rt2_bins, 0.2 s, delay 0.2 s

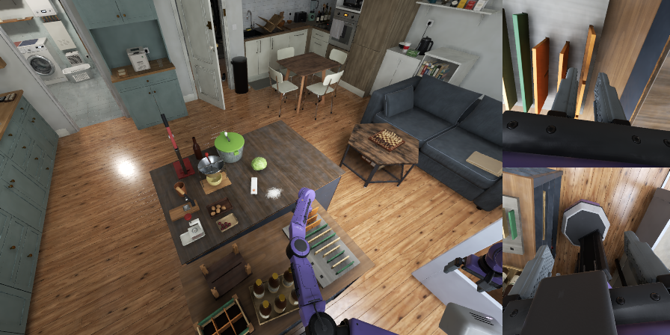R 401 -240 412, 0 0 -100, -35 -94 0, 94. L 664 386 127, 0 0 -100, 68 74 0, 24. Base. Camera -82 421 1315, 64 25 -73, 33 -94 -3

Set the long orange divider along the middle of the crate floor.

0 128 128 128 128 128 128 0 128 127 115 128 128 130 189 128 128 128
